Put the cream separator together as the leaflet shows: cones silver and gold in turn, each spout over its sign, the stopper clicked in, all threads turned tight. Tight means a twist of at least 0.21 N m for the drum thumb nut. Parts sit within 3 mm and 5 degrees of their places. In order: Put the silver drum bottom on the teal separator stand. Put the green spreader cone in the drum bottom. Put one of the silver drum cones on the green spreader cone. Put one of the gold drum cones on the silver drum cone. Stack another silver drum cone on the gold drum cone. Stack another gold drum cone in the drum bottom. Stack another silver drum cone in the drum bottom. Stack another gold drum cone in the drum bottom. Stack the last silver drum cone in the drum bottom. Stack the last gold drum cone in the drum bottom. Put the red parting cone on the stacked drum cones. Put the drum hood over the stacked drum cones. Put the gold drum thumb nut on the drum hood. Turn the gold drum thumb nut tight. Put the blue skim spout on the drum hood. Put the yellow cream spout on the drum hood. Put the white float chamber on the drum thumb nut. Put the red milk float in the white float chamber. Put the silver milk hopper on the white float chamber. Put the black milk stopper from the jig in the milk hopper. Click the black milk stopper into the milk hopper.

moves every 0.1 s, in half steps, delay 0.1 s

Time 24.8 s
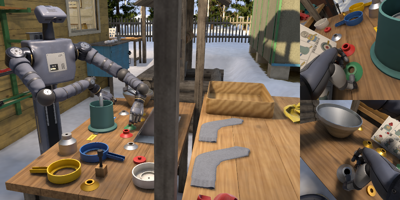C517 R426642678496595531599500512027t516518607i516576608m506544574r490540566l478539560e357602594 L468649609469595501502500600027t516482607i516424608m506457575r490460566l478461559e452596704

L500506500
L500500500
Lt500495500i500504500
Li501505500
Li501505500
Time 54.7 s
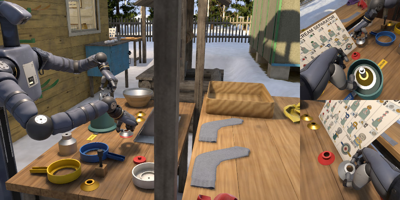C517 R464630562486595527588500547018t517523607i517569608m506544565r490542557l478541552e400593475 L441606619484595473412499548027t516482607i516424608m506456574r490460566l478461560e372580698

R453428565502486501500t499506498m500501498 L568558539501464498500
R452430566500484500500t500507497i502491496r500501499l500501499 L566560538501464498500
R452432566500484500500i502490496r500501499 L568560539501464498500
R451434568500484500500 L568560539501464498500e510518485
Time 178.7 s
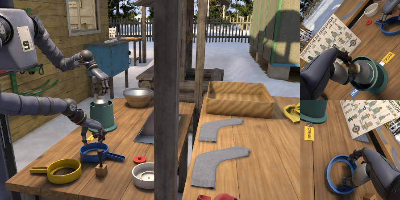C517 R432636528500600501580499560054t515512625i524581625m507581625r490540566l479539560e363562455 L428600612500600500422500562025t517473624i524432626m506435625r490459558l479460553e356569684

L500500500497544501500t499501500i500501500m500499500r500500501l500501501
L498500499500522500500t498503500i500498500m500498500
Lt497504500i500497500m500497500r500500501
Lt498504500i500496500m500496500
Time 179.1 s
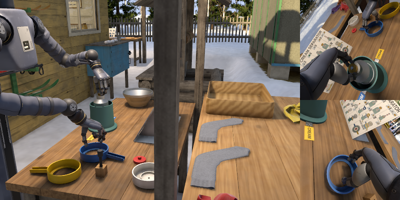C517 R432636528500600501580499560054t515512625i524581625m507581625r490540566l479539560e363562455 L428600612500600500436500577031t516476624i524429626m506432625r490459559l478461553e358566687

Lt499505500i500495499m500493500r500500502l501500502
Li500497499l501500503
Lt500502500m500497500
L500500500500498500500r500500502
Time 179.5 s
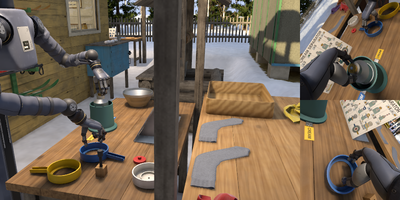C517 R432636528500600501580499560054t515512625i524581625m507581625r490540566l479539560e363562455 L428600612500600500436500577039t515480624i524426625m506426625r490459561l479461556e358566687

L500500500500474500500l500500502
L500500500500442500500i500501500r500500502
L500500500500426500500r500500502l500500502
L500498500500422500500r500500502l500500502
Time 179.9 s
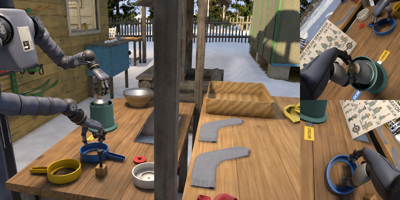C517 R432636528500600501580499560054t515512625i524581625m507581625r490540566l479539560e363562455 L428600612500600499414500550039t515480624i524426625m506426625r490459563l479461558e355571682

L500498500500446500500r500500502
L500500500501478498500r500500502
hold
L500500500t500498500i500502500m500502500
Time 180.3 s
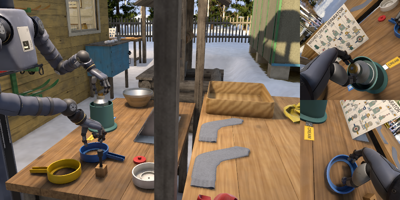C517 R432636528500600501580499560054t515512625i524581625m507581625r490540566l479539560e363562455 L428600612500600500404500528039t515480624i524427625m506426625r490459566l478461559e353576677

Lt500495500i500504500m500504500
hold
Lt500496500i500504500m500504500
Lt500496500i500504500m500504500
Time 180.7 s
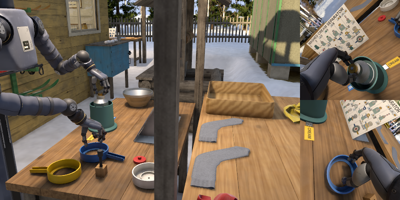C517 R432636528500600501580499560054t515512625i524581625m507581625r490540566l479539560e363562455 L428600612500600500404500528030t515476624i524431625m506431625r490459566l478461559e354576677

Lt500496500i500504500m500504500
Lt500501500i500499500m500504500
Lm500504500
Lt500497499i500501500m501500500
Lt501485497i499507499m500504498r500500499l501499499
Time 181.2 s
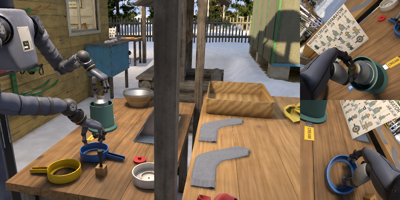C517 R432636528500600501580499560054t515512625i524581625m507581625r490540566l479539560e363562455 L428600612500600500404500528028t515475624i524432625m506434625r490459566l478461559e354576677

Lt501482495i499509498m500506497r500500497l501500497
L500500500500512500500t501484496
L500500500500528500500t501482495i499509497m500508497r500500497l501500497
L500500500500538500500t502480494i498511497m500509497r500500497l501500497
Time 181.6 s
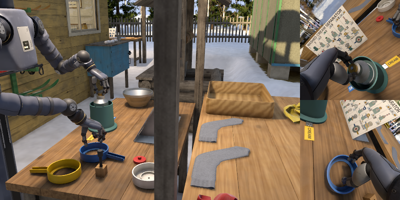C517 R432636528500600501580499560054t515512625i524581625m507581625r490540566l479539560e363562455 L428600612500600500407500537024t516473624i524433625m506435624r490459563l479461556e354574680

L500500500499540502500t501478493i498512497m500509497
L498500499499540502500t500475491i498514496m500510496r500500497l500500498
L499500497500538500500t499473490i499516495m500511495l500500498
L498500496500536500500t498472489m500512495r499499497
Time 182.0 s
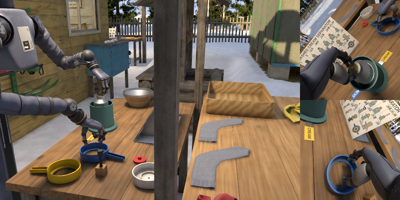C517 R432636528500600501580499560054t515512625i524581625m507581625r490540566l479539560e363562455 L428600613500600500422500562023t519472624i523432625m506436624r491460559l479461554e356568685

L497498498498532499500l500499498
L495498497498524499500
L495498497499518502500t497476492i498514496m500509496r500499499
L495498497499512502500t498490498i499506499m500504499
